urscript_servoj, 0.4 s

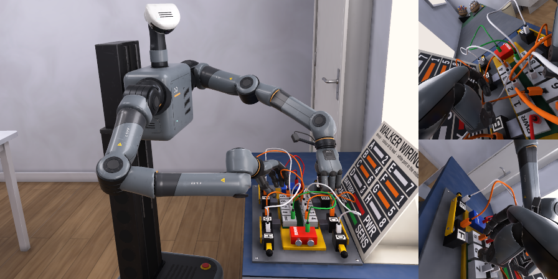R joints -3 60 -12 106 -72 45 95, 494 -201 89, 41 23 -88, 21 91 34, 31, tips 17 23 123, 26 70 124, 6 70 124, -15 70 121. L joints 90 1 -119 23 -15 45 120, 644 -188 81, 0 0 -100, -29 96 0, 3, tips 18 -32 108, 25 -61 108, 6 -44 75, -13 -40 67. Torso joints 557. Base. Camera 609 -1358 623, -26 92 -30, 97 26 -5
servoj([-0.0486, 1.0467, -0.2052, 1.8498, -1.2536, 0.7835, 1.6500]) # right
rq_move(174) # right
set_thumb([0.017, 0.023, 0.123]) # right
set_index([0.026, 0.070, 0.124]) # right
set_middle([0.006, 0.070, 0.124]) # right
set_ring([-0.015, 0.070, 0.121]) # right
servoj([1.5638, 0.0213, -2.0742, 0.4062, -0.2607, 0.7786, 2.0936]) # left
rq_move(246) # left
set_thumb([0.018, -0.032, 0.108]) # left
set_index([0.025, -0.061, 0.108]) # left
set_middle([0.006, -0.044, 0.075]) # left
set_ring([-0.013, -0.040, 0.067]) # left
set_torso([0.557])
set_base([0.000, 0.000, 0.0000])

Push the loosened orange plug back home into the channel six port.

rq_move(175) # right
set_thumb([0.017, 0.022, 0.124]) # right
set_index([0.026, 0.071, 0.125]) # right
set_middle([0.006, 0.071, 0.124]) # right
servoj([1.5387, 0.0019, -2.0714, 0.3711, -0.2649, 0.7812, 2.0819]) # left
rq_move(247) # left
set_index([0.025, -0.061, 0.109]) # left
set_ring([-0.013, -0.040, 0.066]) # left
set_base([0.000, 0.000, -0.0003])
